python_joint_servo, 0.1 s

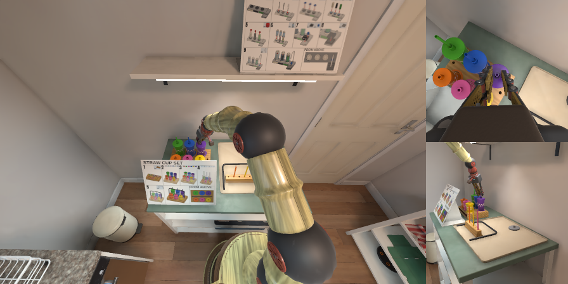R joints -20 16 33 80 13 24 -23, 710 279 205, 39 24 -89, 53 -85 0, 22. Torso joints 276. Base. Camera 58 195 916, 67 0 -75, 1 -100 0
arm.servo_j([-0.354, 0.279, 0.580, 1.404, 0.231, 0.413, -0.396])
arm.gripper.move(0.022)
torso.move(0.276)
base.move(0.000, 0.000, 0.000)

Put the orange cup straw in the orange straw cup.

arm.servo_j([-0.349, 0.231, 0.575, 1.436, 0.226, 0.434, -0.394])
